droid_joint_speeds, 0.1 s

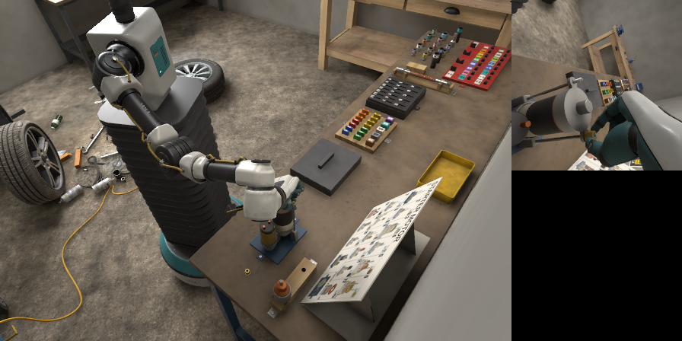R joints 54 30 55 72 -105 -108, 587 -357 201, 40 20 -89, -19 97 13, 1, tips 16 35 123, 16 58 125, 7 45 63, -10 42 56, -22 42 51. Torso joints 441. Base. Camera 705 -924 970, -24 64 -73, 96 26 -10

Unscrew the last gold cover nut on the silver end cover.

[0.31, -0.05, -0.58, -0.16, -0.15, -0.67, 1.00, 0.000, 0.000, 0.000, 0.000, 0.000, 0.000, 0.000, 0.000, 0.000, 0.000, 0.000, 0.000, 0.000, 0.000, 0.000, 0.000, 0.000, 0.000, 0.00]
